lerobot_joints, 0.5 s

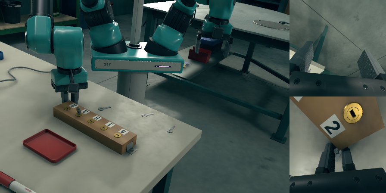R joints 14 45 83 154 -49 -16, 675 -324 862, 1 0 -100, 32 -95 0, 17. L joints -18 26 114 -26 49 21, 551 169 1007, 0 0 -100, 27 96 0, 94. Camera 1447 -294 1289, -86 23 -45, 20 97 12
{"right_j1.pos": 13.7, "right_j2.pos": 45.2, "right_j3.pos": 83.3, "right_j4.pos": 154.2, "right_j5.pos": -49.3, "right_j6.pos": -15.7, "right_grip.pos": 18, "left_j1.pos": -17.6, "left_j2.pos": 26.4, "left_j3.pos": 113.8, "left_j4.pos": -25.6, "left_j5.pos": 49.0, "left_j6.pos": 20.5, "left_grip.pos": 100}

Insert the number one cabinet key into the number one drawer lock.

{"right_j1.pos": 14.1, "right_j2.pos": 43.6, "right_j3.pos": 86.7, "right_j4.pos": 153.6, "right_j5.pos": -47.3, "right_j6.pos": -15.1, "right_grip.pos": 29, "left_j1.pos": -17.6, "left_j2.pos": 26.4, "left_j3.pos": 113.8, "left_j4.pos": -25.6, "left_j5.pos": 49.0, "left_j6.pos": 20.5, "left_grip.pos": 100}
